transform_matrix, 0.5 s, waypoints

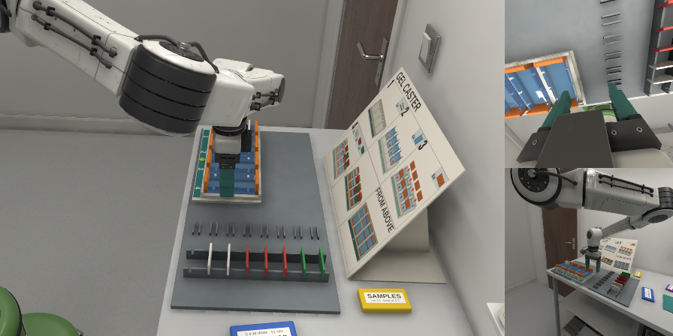R 664 42 95, 0 0 -100, 0 -100 0, 72. Base. Camera 686 -802 707, 3 82 -57, 100 0 5
matrix: 1.000 -0.003 0.004 0.664 -0.003 -1.000 0.003 0.042 0.004 -0.003 -1.000 0.095; gripper: 0.072
base: 0.000 0.000 0.000

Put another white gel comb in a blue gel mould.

matrix: 1.000 -0.005 0.002 0.638 -0.005 -1.000 0.000 -0.124 0.002 0.000 -1.000 0.080
